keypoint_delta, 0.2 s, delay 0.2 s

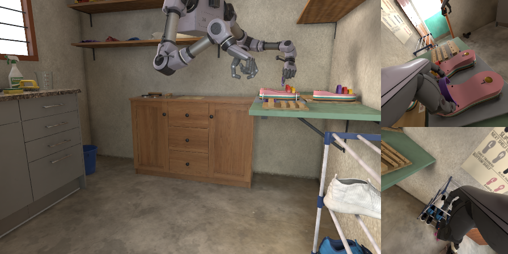R 215 33 1031, 0 100 0, 95 0 -30, 12, tips 15 27 108, 23 65 110, 5 44 74, -11 40 66, -27 38 59. L 616 68 1682, -17 98 3, 17 0 99, 38, tips 15 -10 125, 24 -82 126, 5 -45 63, -12 -43 56, -28 -40 50. Base. Camera 1049, 0 22 98, 100 0 0

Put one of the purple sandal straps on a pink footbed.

R498500498497499502505499500t500500500i500500500m500500500r500500500l500500500 L498501498498500486503500516t501492500i499508499m500501501r500501501l500500500 B499497500
